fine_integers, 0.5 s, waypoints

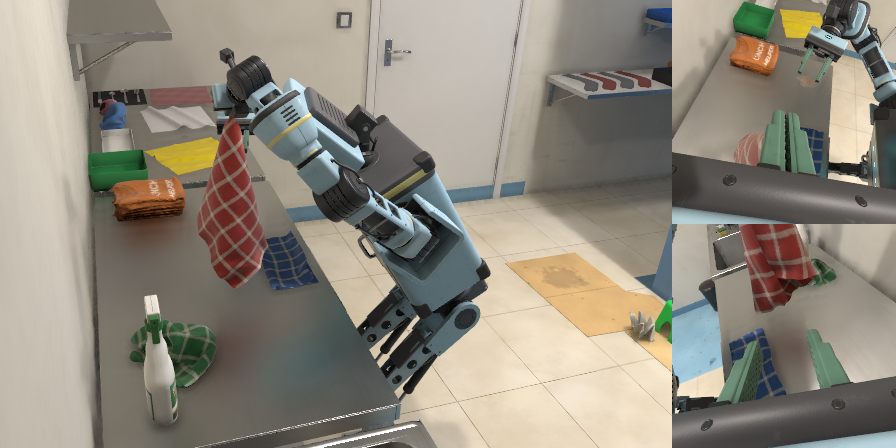R 450 -185 1189, 21 88 -43, 97 -23 1, 45. L 502 84 1388, 8 -81 -59, -100 -8 -2, 2. Base. Camera 737 1601 1887, -28 -84 -46, -95 30 3
44982,-18476,118864,-17308,-13797,-10980,4544,50182,8357,138839,17325,-16075,9018,192,0,0,0

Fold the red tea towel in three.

45042,-18146,119321,-16939,-13311,-11467,4544,50570,6340,139528,17288,-15854,8943,381,-6,-22,-1
